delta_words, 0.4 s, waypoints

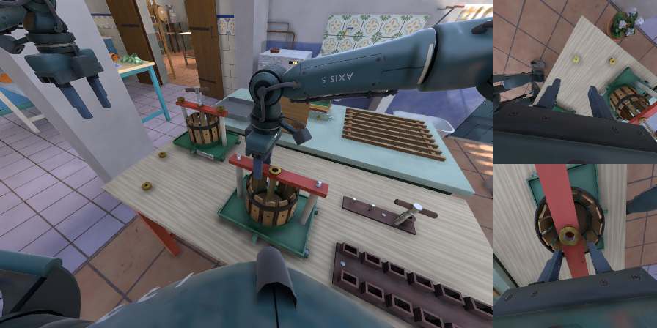R 43 308 317, 0 100 -1, -46 -1 -89, 50. L -386 182 406, -1 100 -2, 13 2 99, 53. Base. Head 7 43. Camera 509, 0 68 73, 100 0 0

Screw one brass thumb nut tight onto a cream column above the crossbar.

R right 12 up 31 near 1 tipaway 0 L left 2 down 62 near 1 B500500500
